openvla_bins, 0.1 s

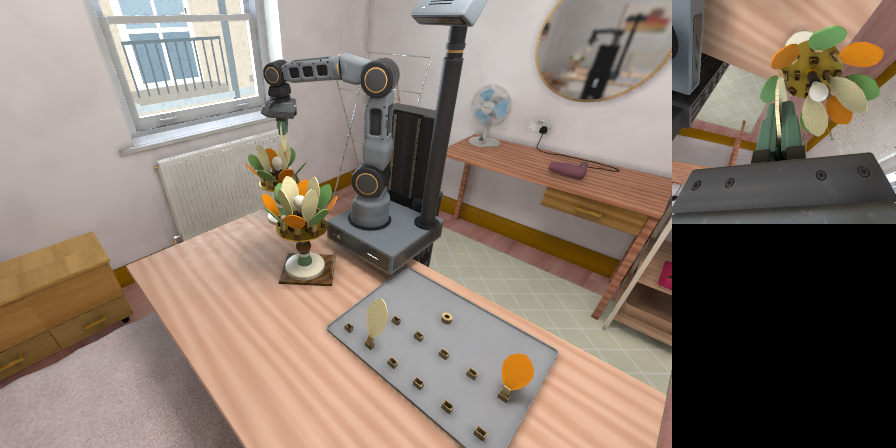R -187 -333 1168, 0 80 59, -99 -9 12, 2. Base. Camera 1573, -1 -84 -54

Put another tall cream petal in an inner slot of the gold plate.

128 133 145 126 130 138 7 128 128 128
